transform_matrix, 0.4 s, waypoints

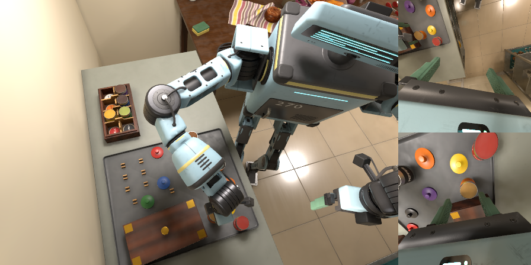R 491 -259 105, 0 -1 -100, 90 43 -1, 64. L 480 21 356, 0 -1 -100, 0 100 -1, 110. Base. Camera 633 -360 946, -45 0 -89, -15 99 8
right matrix: -0.429 0.903 -0.005 0.491 0.903 0.429 -0.006 -0.259 -0.004 -0.007 -1.000 0.105; gripper: 0.064
left matrix: -1.000 -0.003 0.003 0.480 -0.003 1.000 -0.005 0.021 -0.003 -0.005 -1.000 0.356; gripper: 0.110
base: 0.000 0.000 0.000

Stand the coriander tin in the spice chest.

right matrix: -0.429 0.903 0.000 0.496 0.903 0.429 -0.004 -0.250 -0.004 -0.002 -1.000 0.099
left matrix: -1.000 -0.003 0.002 0.480 -0.003 1.000 -0.005 0.020 -0.002 -0.005 -1.000 0.356
